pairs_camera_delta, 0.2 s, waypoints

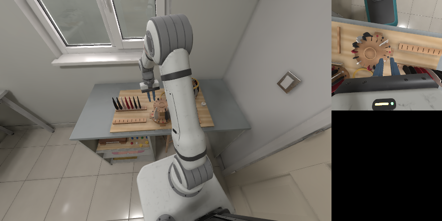R -91 -75 783, 6 75 65, -95 24 -18, 19. Base. Head -20 52. Camera 760, 0 -62 -78

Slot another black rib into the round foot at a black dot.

position x=-52 y=-22 z=+19 rotation rx=+0.0 ry=+3.3 rz=+5.0 grip=+1
